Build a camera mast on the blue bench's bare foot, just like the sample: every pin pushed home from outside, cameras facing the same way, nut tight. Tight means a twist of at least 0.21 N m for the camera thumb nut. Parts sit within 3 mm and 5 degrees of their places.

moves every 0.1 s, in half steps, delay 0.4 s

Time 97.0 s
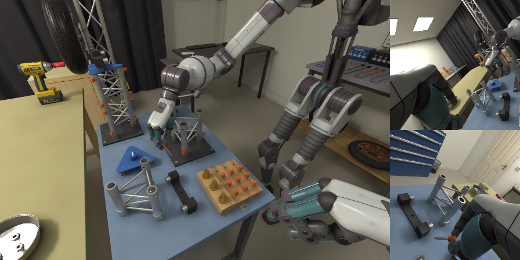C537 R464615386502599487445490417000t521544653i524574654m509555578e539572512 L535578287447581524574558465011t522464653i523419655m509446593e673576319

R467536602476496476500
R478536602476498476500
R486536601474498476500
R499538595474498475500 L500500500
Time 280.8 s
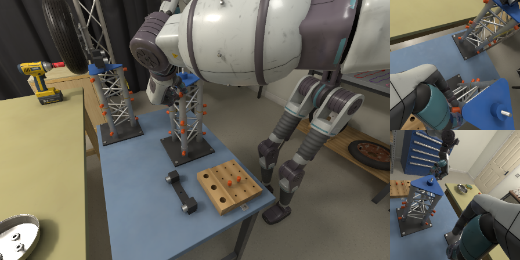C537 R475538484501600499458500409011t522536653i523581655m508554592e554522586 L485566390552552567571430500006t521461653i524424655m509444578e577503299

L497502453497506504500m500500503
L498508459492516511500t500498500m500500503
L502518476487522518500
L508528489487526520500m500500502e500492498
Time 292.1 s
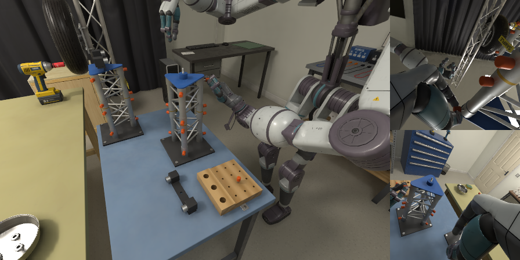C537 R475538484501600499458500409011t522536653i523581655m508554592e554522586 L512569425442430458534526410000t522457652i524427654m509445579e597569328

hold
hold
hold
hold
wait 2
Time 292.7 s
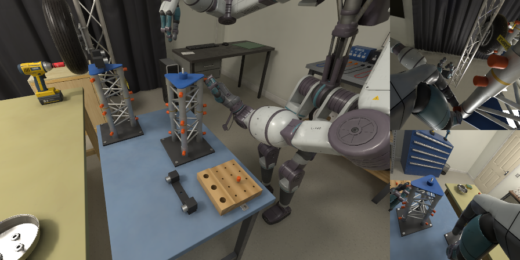C537 R475538484501600499458500409011t522536653i523581655m508554592e554522586 L511569425442430458534526410000t521457652i524427654m509445579e596568328

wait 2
Lt501494499
R500500500500502500500 Lt501497499i501504499
Lt500500499i500499500
Lt500501500
Li500499500
Lt500501500
Lt501502500i500499500
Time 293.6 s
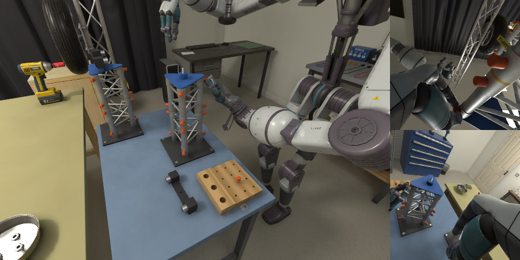C537 R475538484501600499458500409011t522536653i523581655m508554592e555522587 L511569425442430458534526410001t521457652i524427655m509445579e596568328

Lt500504500i499496500
L504500503t500503500
L522500512t500503500m500501503
L544500517502500498500i500498500m500500505
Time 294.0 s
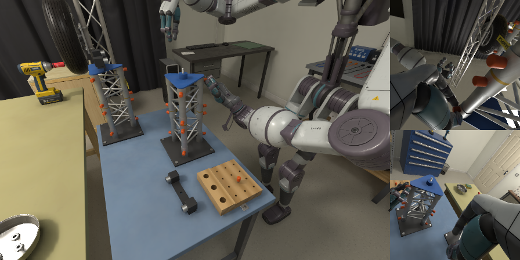C537 R475538484501600499458500409011t522536653i523581655m508554592e555522587 L510569425442430458534526410003t521459652i524425655m509445579e596568328

R500500500 L549496508514496498500t500502501m500503507e521520509
R502500498 L542492491526494500500i500499500m500500508
R512508486500496500500 L528488466533492499500
R527516472500492500500 L517490444535492497500m500499505
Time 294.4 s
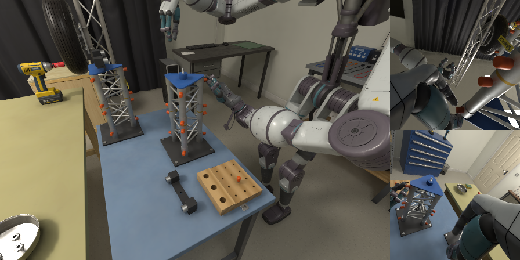C537 R475538484501600499458500409011t522536653i523581655m508554592e555522587 L514569426442430458534526410008t521462652i523421655m509445580e597569329

R544524454500486500500 L509488429537492498500e529506486
R556530442500482500500 L507490418537492498500m499500503e528500480
R563536435500480498500 L504490412537492498500m499500502e530496474
R566538432500478498500 L502492409537492498500e533494471
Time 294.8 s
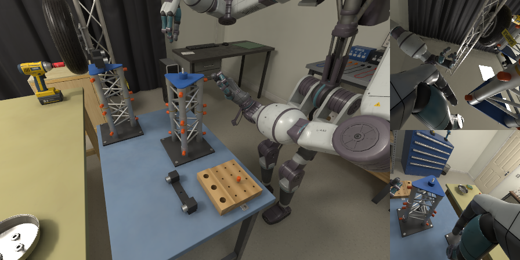C537 R477539482501600499460500409011t522536653i523581655m508554592e554522586 L522567421443441443539542418010t521464653i523420655m509446589e602573330

R566538430500476500500 L501494405537492498500m500500501e533490469
R566540428500476500500 L499496403537492496500e551498470
R564540427502476502500 L500496401537492496500e565504472
R562542427502474502500 L502500399537494498500
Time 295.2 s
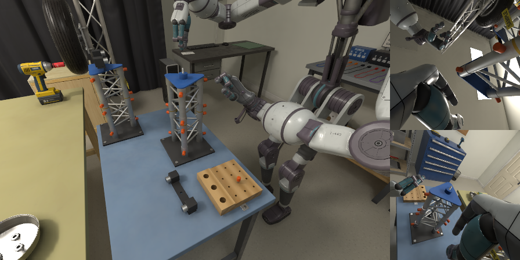C537 R491547467501600500475500403011t522536653i523581655m508554592e553530582 L523566400446464424544564438010t521464653i523420655m508446592e611573324

R559540424502474502500 L500498399535494497500
R557542424501474504500 L500500399537494496500e556484466
R555544422501474506500 L502504401537494496500e565490472
R553546421501474506500 L506504402537494498500
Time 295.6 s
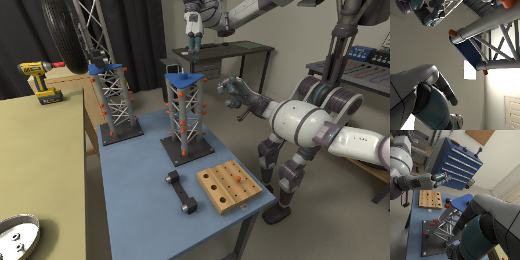C537 R505556451499600501493501400011t522536653i523581655m508554592e549540572 L523566377449488415549577460010t521464653i523420655m508446593e623572316

R549546419503474509500 L507506404537496498500
R546546418502476511500 L505504406537496498500
R542546416500476510500 L505506408537496498500e539460458
R538548415498476512500 L506508410537496498500e538454455
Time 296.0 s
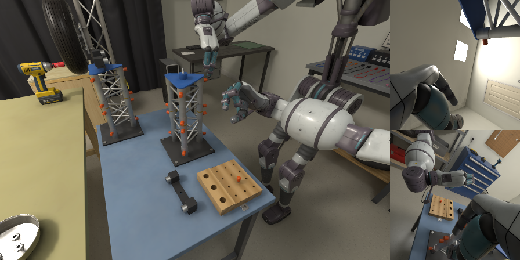C537 R516564437495600502511502401011t522536653i523581655m508554592e545549563 L524568358453510413552583482010t521464653i523420655m508446593e632569311

R534548414497478516500 L510506412537496498500e541452458
R534548414497480516500 L512508415537496498500e543452460
R532548414495480517500 L513508417537496498500e545448461
R528550415493480519500 L513508417537496498500e545444461
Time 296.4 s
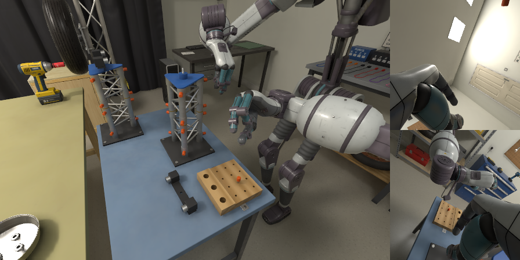C537 R525575419487599502529505404011t522536653i523581655m508554592e541559546 L525570338456535418554584507010t521464653i523420655m508446593e642562302

R524548415491480519500 L515508417537496498500e549436461
R520550414491482521500 L515512417537496498500e548432463
R518550414486484522500 L518508414535496497500e548424463
R520556416484484522500 L522512414533496497500e548420465
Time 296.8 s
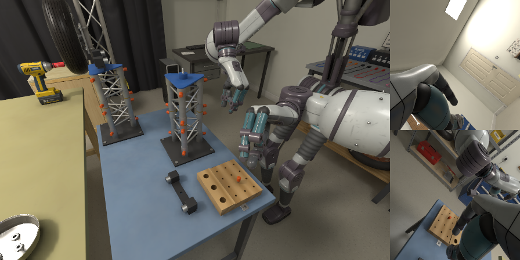C537 R531586399475597497543508410011t522536653i523581655m508554592e540568529 L528573319459557429554578531010t521464653i523420655m508446593e652551293

R517558420480484521500 L518508424528496500500
R513560421478486523500 L514504437520496501500
R512568427474486522500e545534485 L511506455512498498500
R508572435473486520500e547530495 L509504471506500499500
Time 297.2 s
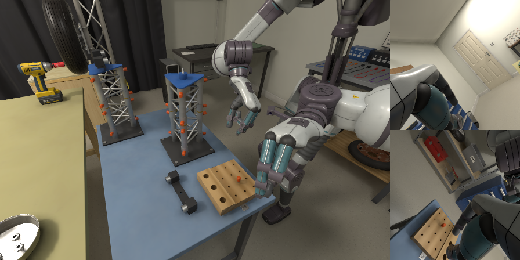C537 R536598377460590483554508417011t522536653i523581655m508554592e544577513 L532577299462577448554564555010t521464653i523420655m508446593e665532283

R508576453475488516500 L504500486504500501500
R503576470478490513500
R502568488485494508500
R498556500
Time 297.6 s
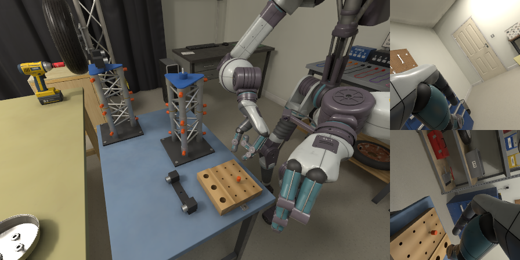C537 R538612360450579464562504422011t522536653i523581655m508554592e553583508 L535578289463582456553557562010t521464653i523420655m508446593e671523280

R497544504
R500534502
R500520502
hold
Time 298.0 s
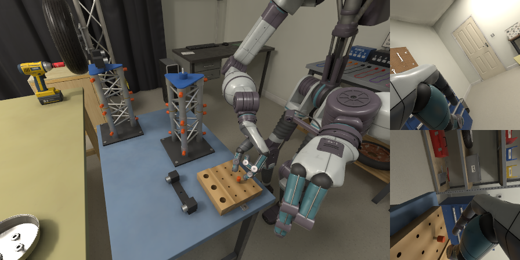C537 R538626355447571454565500424011t522536653i523581655m508554592e557586510 L535578289463582457553557563010t521464653i523420655m508446593e671522280

hold
hold
Rt500503500i500496500
R500502498t500505500i500495500
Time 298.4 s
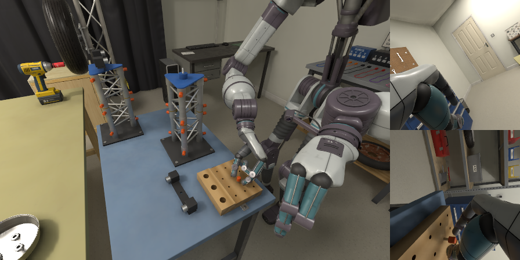C537 R538631355447571454565499424011t522536653i523581655m508554592e558586510 L535578289463582457553557563010t521464653i523420655m508446593e671522280

Ri500495500
Rt500504500i501494500
Rt500504500i501495500
Rt500504500i501494500
Rt500501499i500498499
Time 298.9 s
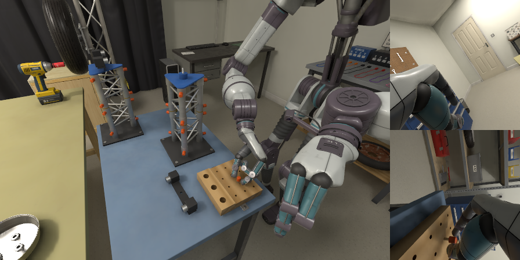C537 R538631355447571454565499424006t522539653i524577655m508554592e558586510 L535578289463582457553557563010t521464653i523420655m508446593e671522280

Rt500504498i500495498m500500499
R498500500t501508497i501492497m501500496
R498496500t501509497i502491497
R500476500t501509498m500500496
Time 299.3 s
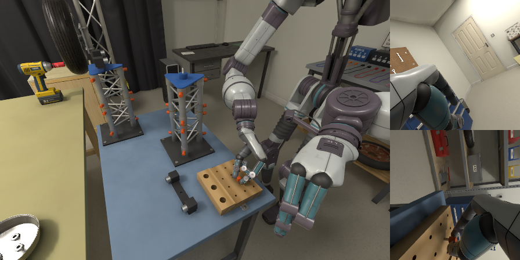C537 R538631355447571454565499424001t522542654i524573656m508554592e558586510 L535578289463582457553557563010t521464653i523420655m508446593e671522280

R500454500m500500496
R498438500498500498500m500500496 L500500500
R498430502497502495500m500500496
R491416509493504491500e484490510
